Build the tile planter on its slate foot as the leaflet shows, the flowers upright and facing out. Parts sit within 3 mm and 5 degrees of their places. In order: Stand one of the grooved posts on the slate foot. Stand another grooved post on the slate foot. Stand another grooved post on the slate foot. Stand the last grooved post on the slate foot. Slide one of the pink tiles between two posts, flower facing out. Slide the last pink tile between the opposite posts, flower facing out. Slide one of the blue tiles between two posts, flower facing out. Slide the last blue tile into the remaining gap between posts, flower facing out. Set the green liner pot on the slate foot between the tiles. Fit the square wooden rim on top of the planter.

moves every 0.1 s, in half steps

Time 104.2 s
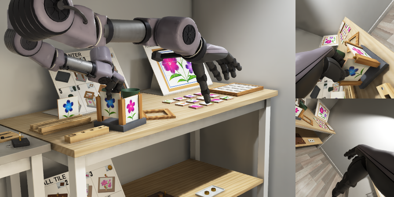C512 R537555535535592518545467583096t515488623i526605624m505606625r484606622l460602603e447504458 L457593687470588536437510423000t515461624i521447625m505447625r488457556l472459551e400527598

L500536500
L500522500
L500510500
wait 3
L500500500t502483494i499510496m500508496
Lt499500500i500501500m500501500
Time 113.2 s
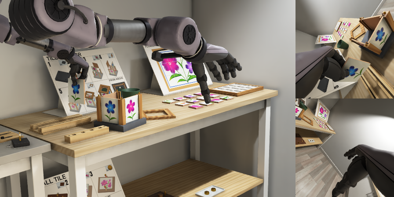C512 R537555535535592518545467583096t515488623i526605624m505606625r484606622l460602603e447504458 L422580706477593529420499440000t515461624i521446625m505447626r488458556l472460551e360508625

L508490475496568493500
L508490475496568493500
L506488477496564493500
L503488478496558493500
L503490480495552495500
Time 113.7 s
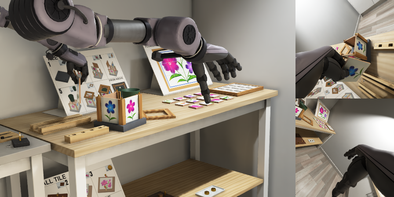C512 R537555535535592518545467583096t515488623i526605624m505606625r484606622l460602603e447504458 L425577700500594533400502492000t515461624i521446625m505447626r488458556l472460551e349493635

L502492482495546495500
L502492482495544495500
L500492482497542495500
L500490482497542495500
L501488480497546495500
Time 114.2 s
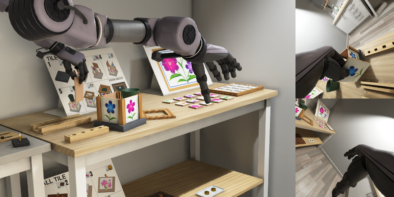C512 R537555535535592518545467583096t515488623i526605624m505606625r484606622l460602603e447504458 L426575694516594529405506532000t515461624i521446625m505447626r488458556l472460551e348480649

L502484476497556495500
L503482472498564493500
L501480469498568493500
L500480467498570493500
L500480465500568494500
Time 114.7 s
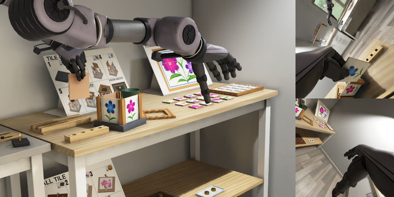C512 R537555535535592518545467583096t515488623i526605624m505606625r484606622l460602603e447504458 L427571685534593513439511579000t515461624i521446625m505447626r488458556l472460551e353478654

L500480465501568494500
L498478465501570496500
L497478462501570496500
L496476460503570497500
L496476460505568497500
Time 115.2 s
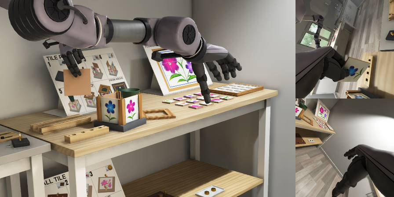C512 R537555535536592518546467583096t515488623i526605624m505606625r484606622l460602603e446504458 L427565674540591492498510600000t515461624i521446625m505447626r488458556l472460551e358485654

L496478466504560499500
L495480470502552499500
L495484480502534500500
L497490487502518500500
L500494494
